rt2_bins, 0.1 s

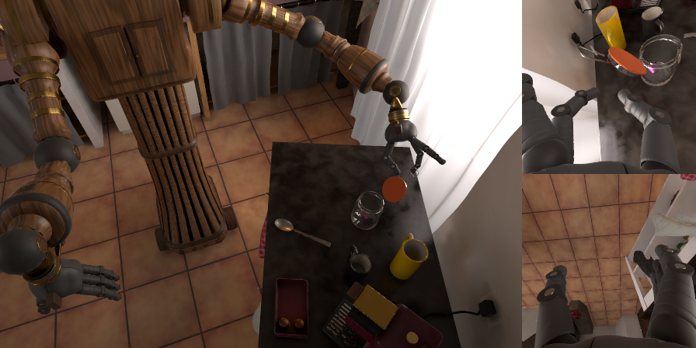R 700 -237 1114, 0 0 -100, 0 100 0, 126, tips 0 -75 145, 23 74 147, 0 74 147, -23 74 147. L 585 680 1040, 79 -17 -59, -49 -75 -45, 27, tips 0 23 145, 23 -102 129, 0 -22 147, -23 -102 129. Camera 1067 69 1870, -58 18 -79, 32 95 -2

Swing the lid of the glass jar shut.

0 128 128 128 128 128 128 0 128 128 128 128 128 128 128 128 128 128 128 128 130 128 128 130 119 126 200 128 128 128 128 128 128 128 128 128 128 128 128
